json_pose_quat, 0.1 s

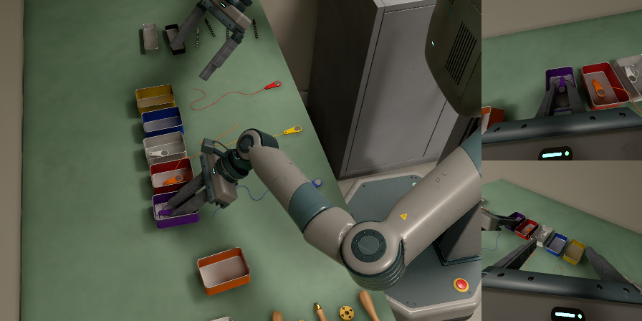R 686 -203 997, 71 33 -62, 42 -91 0, 128. L 772 122 840, 74 2 -67, 3 -100 0, 27. Camera 731 819 1896, -10 -60 -79, -98 18 -1
{"right": {"position": [0.686, -0.203, 0.997], "rotation": [0.095, -0.879, -0.196, -0.425], "gripper": 0.128}, "left": {"position": [0.772, 0.122, 0.840], "rotation": [0.005, -0.913, -0.014, -0.407], "gripper": 0.027}}

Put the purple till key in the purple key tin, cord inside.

{"right": {"position": [0.686, -0.202, 0.997]}, "left": {"position": [0.772, 0.123, 0.868], "rotation": [0.004, -0.913, -0.014, -0.407]}}
